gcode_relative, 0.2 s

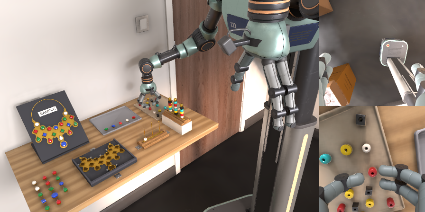R 361 -485 29, 0 0 -100, 100 9 0, 20, tips 0 -19 129, 12 18 130, -12 18 131. L 349 384 496, 0 0 -100, 0 -100 0, 126, tips 0 75 145, 12 -74 147, -12 -74 147. Base. Camera 630 745 739, -22 -84 -49, -95 29 -8

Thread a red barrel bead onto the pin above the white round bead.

T1 G91 G1 X0.1 Y0.7 Z-7.8 A0.0 B0.0 C0.0 S20.2
